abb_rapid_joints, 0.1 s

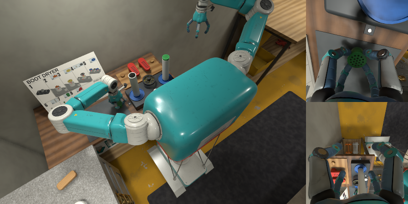R joints 88 85 -62 109 110 -102 -88, 408 -358 300, 0 -1 -100, -70 71 0, 87, tips 0 -50 123, 50 0 123, 0 50 123, -50 0 123. L joints 69 65 -79 117 -99 75 -56, 401 257 45, 0 0 -100, -54 -84 0, 39, tips 0 26 123, 26 0 123, 0 -26 123, -25 0 123. Torso joints 425. Base. Camera -196 328 914, 47 -25 -85, -55 -83 -6
T_ROB_R: MoveAbsJ [88.4,85.0,-62.4,108.5,109.6,-101.8,-88.1], vmax, fine, tool0;
T_ROB_R: g_MoveTo 87.3;
T_ROB_R: Set_thumb [0.0,-50.4,122.7];
T_ROB_R: Set_index [50.5,0.0,123.1];
T_ROB_R: Set_middle [0.0,50.3,122.8];
T_ROB_R: Set_ring [-50.4,0.0,122.9];
T_ROB_L: MoveAbsJ [69.5,64.7,-79.4,116.5,-99.4,75.0,-55.5], vmax, fine, tool0;
T_ROB_L: g_MoveTo 38.6;
T_ROB_L: Set_thumb [0.0,26.2,122.8];
T_ROB_L: Set_index [26.2,0.0,123.3];
T_ROB_L: Set_middle [0.0,-25.8,122.7];
T_ROB_L: Set_ring [-25.4,0.0,123.3];
Set_torso [424.6];
Set_base [0.0,0.0,0.0];

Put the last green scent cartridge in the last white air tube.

T_ROB_R: g_MoveTo 87.8;
T_ROB_R: Set_thumb [0.0,-50.6,122.6];
T_ROB_R: Set_index [50.9,0.0,122.8];
T_ROB_R: Set_middle [0.0,50.5,122.7];
T_ROB_R: Set_ring [-50.9,0.0,122.6];
T_ROB_L: g_MoveTo 21.6;
T_ROB_L: Set_thumb [0.0,12.2,117.8];
T_ROB_L: Set_index [5.2,0.0,114.3];
T_ROB_L: Set_middle [0.0,-6.8,114.7];
T_ROB_L: Set_ring [-4.4,0.0,114.3];
